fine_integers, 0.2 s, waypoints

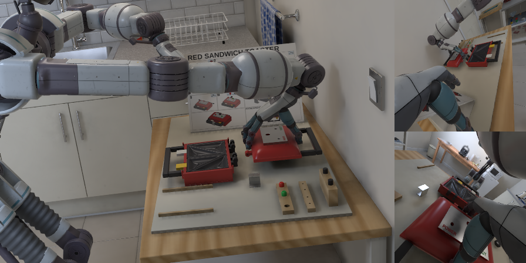R 837 -51 63, -2 6 -100, -100 0 2, 119, tips 23 -22 147, 30 137 149, 6 137 152. L 524 294 179, 0 0 -100, -74 67 0, 115, tips 22 10 153, 30 -125 155, 6 -126 155. Base. Camera 703 -1709 754, -6 93 -35, 99 2 -11
83716,-5101,6284,-21975,21967,851,11900,2283,-2173,14728,3022,13684,14883,603,13666,15207,52409,29384,17929,-12741,28679,13,11501,2158,1008,15296,2994,-12513,15505,556,-12553,15486,0,0,0

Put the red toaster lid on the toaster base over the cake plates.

82616,-5316,9302,-21536,22383,839,11900,1939,-826,15028,2979,12356,15274,624,12311,15456,52344,29375,17937,-12740,28673,18,11497,2162,1016,15326,2987,-12514,15526,559,-12571,15485,-6,-7,1
